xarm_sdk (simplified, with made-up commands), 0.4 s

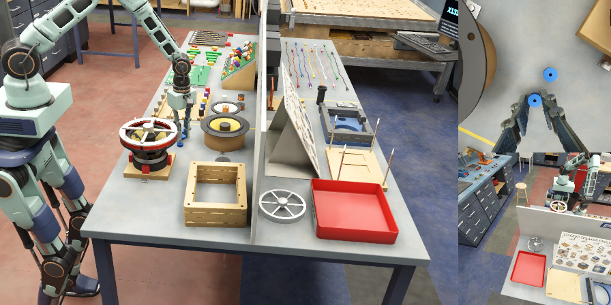R 504 187 28, 0 0 -100, -71 -70 0, 23. Base. Camera 739 -1230 831, -3 85 -53, 100 6 4
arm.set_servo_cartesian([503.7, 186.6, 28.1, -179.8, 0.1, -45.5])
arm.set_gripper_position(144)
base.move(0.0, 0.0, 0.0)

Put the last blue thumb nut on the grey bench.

arm.set_servo_cartesian([503.7, 186.4, 25.3, -179.7, 0.1, -45.3])
arm.set_gripper_position(318)
base.move(-0.1, -0.1, 0.0)
